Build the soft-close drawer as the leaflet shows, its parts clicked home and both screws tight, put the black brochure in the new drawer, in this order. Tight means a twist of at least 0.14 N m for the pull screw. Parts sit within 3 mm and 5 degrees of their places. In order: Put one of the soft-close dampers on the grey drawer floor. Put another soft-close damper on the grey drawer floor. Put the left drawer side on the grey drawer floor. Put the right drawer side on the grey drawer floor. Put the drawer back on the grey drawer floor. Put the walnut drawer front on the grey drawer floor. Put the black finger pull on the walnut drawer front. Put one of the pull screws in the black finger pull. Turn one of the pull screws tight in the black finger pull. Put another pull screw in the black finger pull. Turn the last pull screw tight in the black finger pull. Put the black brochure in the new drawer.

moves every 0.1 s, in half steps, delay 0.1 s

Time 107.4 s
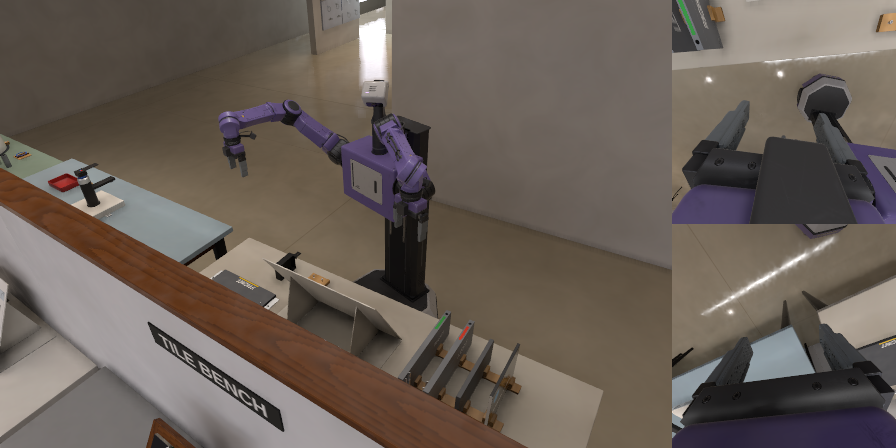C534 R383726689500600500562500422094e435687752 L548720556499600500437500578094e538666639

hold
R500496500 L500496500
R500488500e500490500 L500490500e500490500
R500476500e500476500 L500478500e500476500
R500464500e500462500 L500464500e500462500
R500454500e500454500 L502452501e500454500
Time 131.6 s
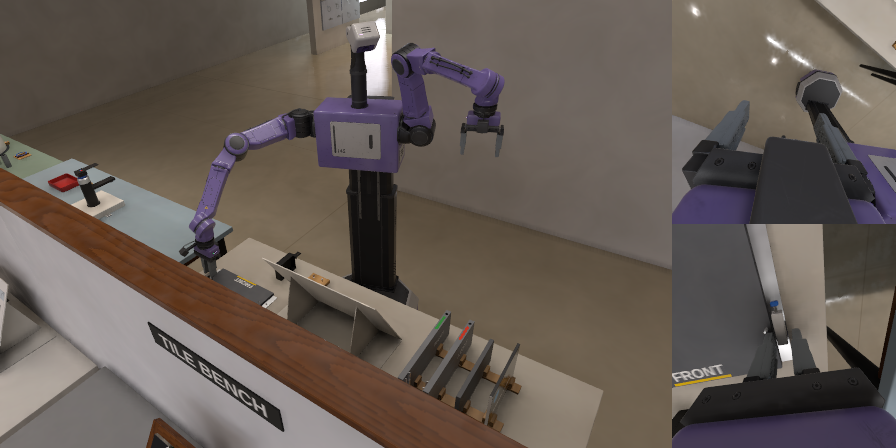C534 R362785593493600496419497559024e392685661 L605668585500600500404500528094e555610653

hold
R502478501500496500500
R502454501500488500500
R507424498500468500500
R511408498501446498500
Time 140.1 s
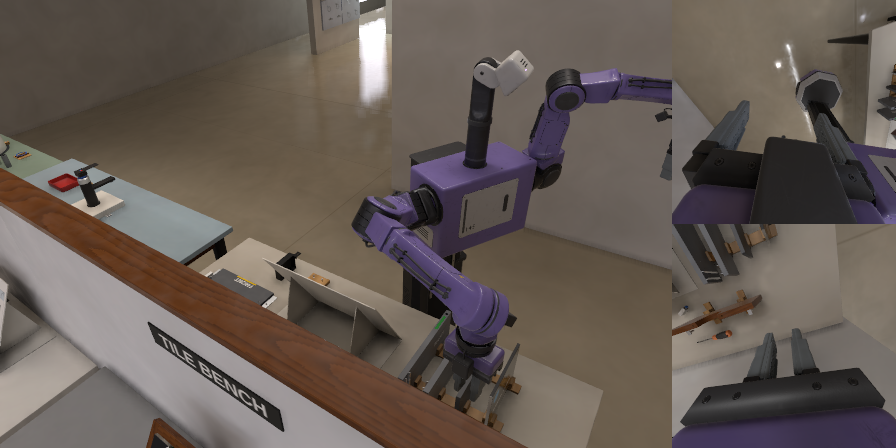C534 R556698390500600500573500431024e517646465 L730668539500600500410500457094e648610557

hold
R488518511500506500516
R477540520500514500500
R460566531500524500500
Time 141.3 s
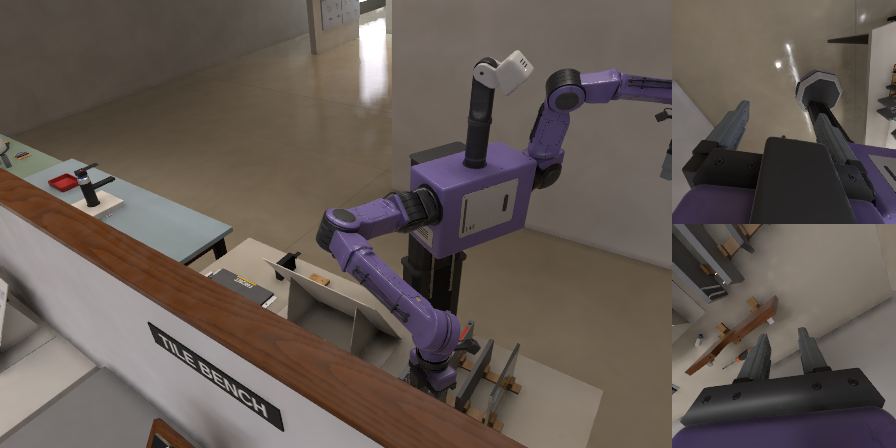C534 R540724403500600500548500412040e494657473 L730668539500600499410500457094e648610557

hold
hold
B497500504
B487500515
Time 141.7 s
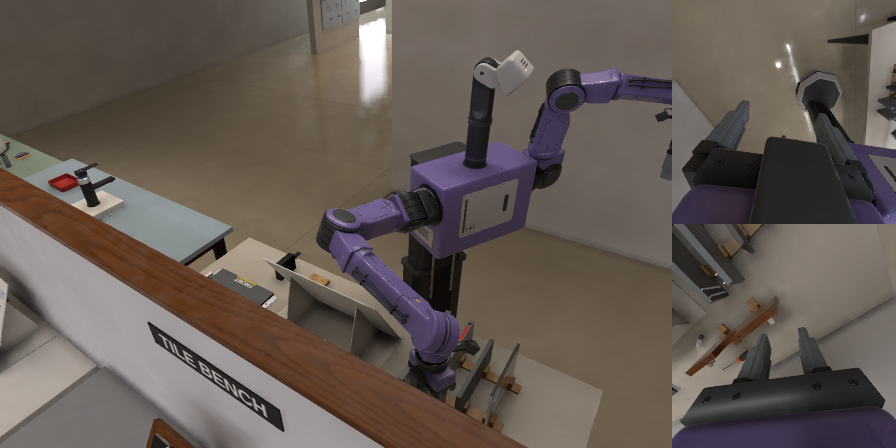C534 R540724403500600500548500412040e495657473 L730668539500600500410500457094e648610557

B473499532
R502494508 L499498512 B459498549
R502490513 B448497561
L497498519 B441497567
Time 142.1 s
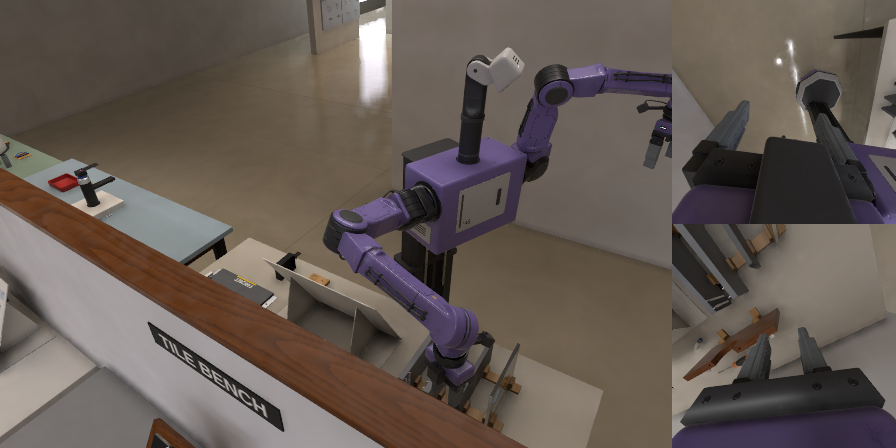C534 R555724411500600501559500419040e500657475 L726668570500600500416500446094e642610578

R500496504 B438496571
B439496570
B445497564
B454498552
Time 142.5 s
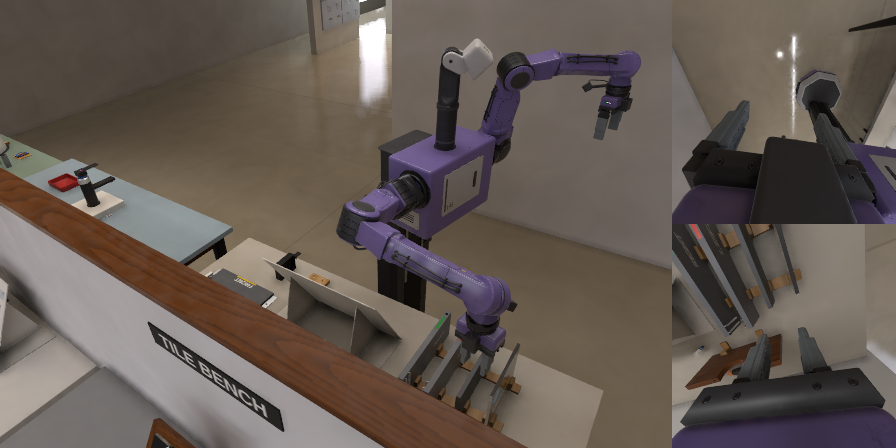C534 R573723430500600500574500432040e508657481 L709668621500600499428500430094e625610610

L503500493 B466498540
R501504494 B480499524
L507502489 B493500504
R499506492 L507502485 B500500485
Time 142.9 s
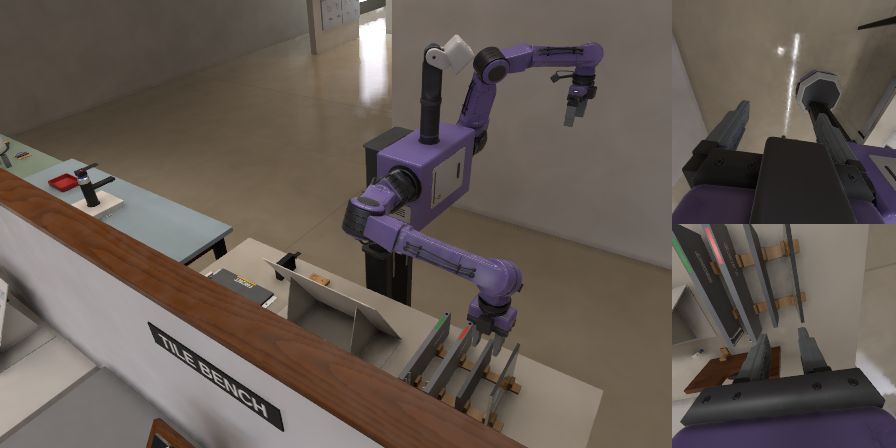C534 R579723438500600500579500438040e510657483 L699668639501600499434499425094e617610621

R499506492 B501500468
R496502496 B500500453
R492498501 L494496501 B500500441
B500500432
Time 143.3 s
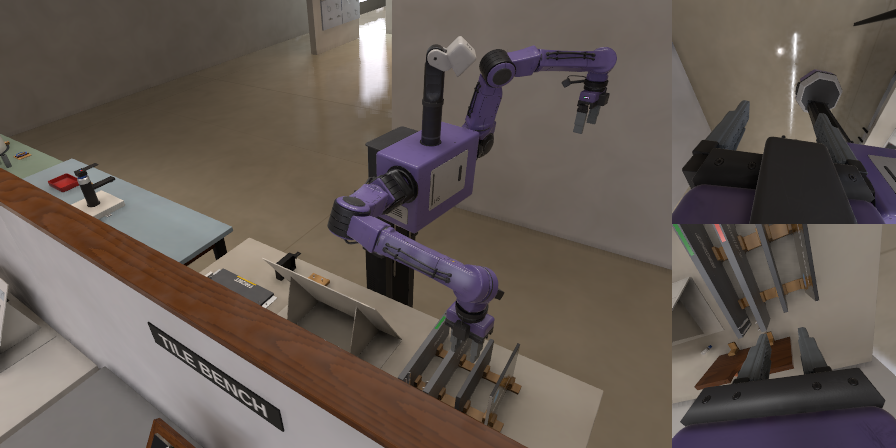C534 R558724436500600500571500429040e495657490 L703668619500600500425500434094e619610614

R496500501 B500500428
B500500429
L501502497 B500500435
R501498502 B500500445
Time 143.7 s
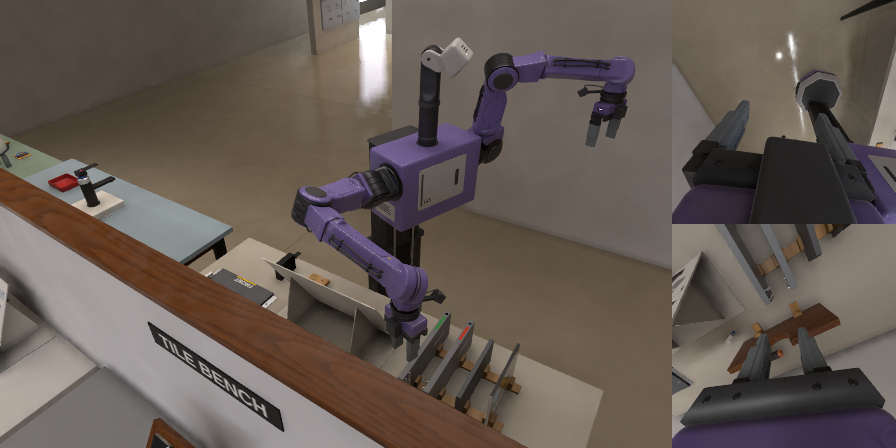C534 R523724439500600500555500416040e472657505 L702668589500600500413500450094e619610601

B500500459
B500500475
R504498500 L505500504
R508500498 L505502504
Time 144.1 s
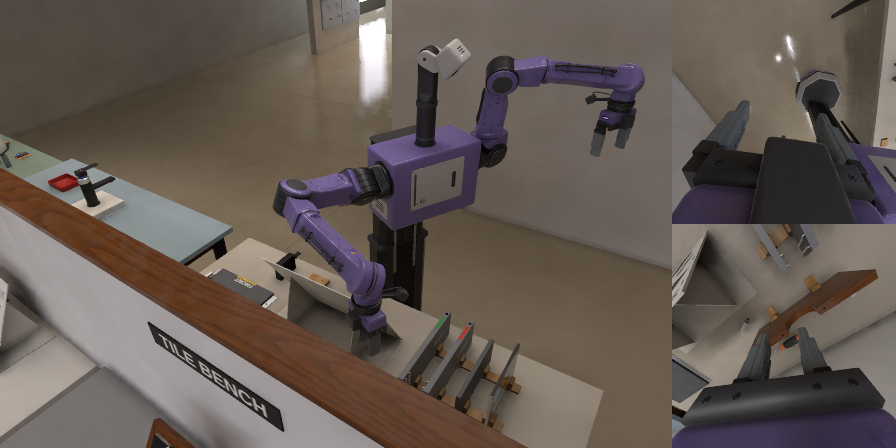C534 R509724443501600500548500412040e464657513 L700668578500600500409500457094e618610596

hold
hold
hold
hold
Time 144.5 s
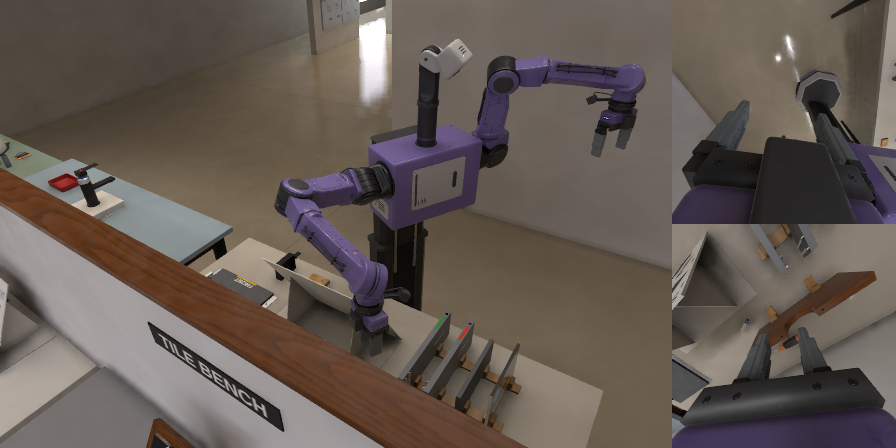C534 R510724443500600500548500412040e465657513 L700668578500600499410500457094e618610596

hold
L502500499
hold
hold
